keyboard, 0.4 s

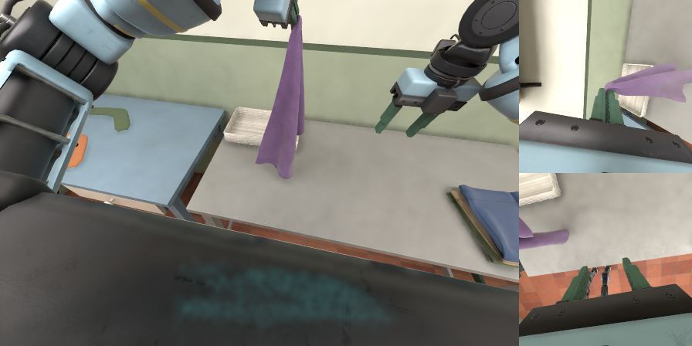R 318 254 329, -1 99 10, 99 3 -16, 60. L 66 78 468, 35 57 74, -24 82 -51, 4. Base. Head 12 52. Camera 626, 0 79 62, 100 0 0

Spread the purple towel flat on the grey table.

R> d2 f4 i2 q5 j3 x3 L> r3 s4 e9 l1 x4
